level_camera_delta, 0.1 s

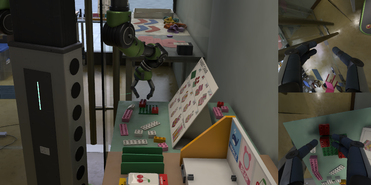R 31 619 1499, 1 100 0, 100 -1 -7, 36, tips 0 -26 144, 12 27 146, -12 27 146. L -314 482 1644, 31 85 43, -49 53 -69, 41, tips 0 29 145, 12 -28 147, -12 -28 147. Base. Camera 1436, 1 37 93, 100 -2 0

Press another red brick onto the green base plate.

R503511521500503502503t500498501i500501500m500501500 L500500501500500500501t500500500i500499500m500499500 B500500500
